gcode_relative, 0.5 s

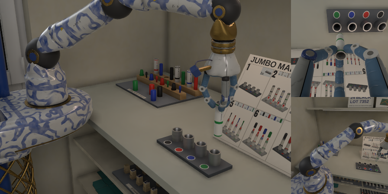R 357 -535 187, 7 4 -100, 53 85 7, 17, tips 0 -14 146, 16 9 146, -16 9 146. Base. Camera -291 -1138 522, 53 78 -34, 83 -56 -1

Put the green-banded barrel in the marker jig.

G91 G1 X-3.3 Y-4.1 Z-10.8 A-0.2 B0.3 C0.0 S2.7
